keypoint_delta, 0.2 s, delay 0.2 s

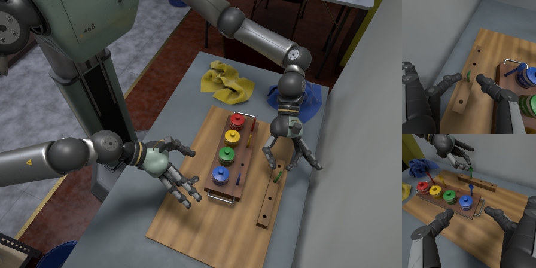R -20 666 352, 82 57 10, 13 -2 -99, 59, tips 0 -39 145, 23 103 129, 0 38 147, -23 102 129. L 244 728 388, -9 65 -76, -99 -1 11, 27, tips 0 23 145, 23 -100 131, 0 -21 147, -23 -101 131. Base. Camera 1664, 1 83 56, 100 -1 0

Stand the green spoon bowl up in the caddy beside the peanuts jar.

R500500500499500504500500495t500500500i500500500m500500500r500500500 L499518485512500498488499500t500494500i500498498m500507500r500498498 B500500500
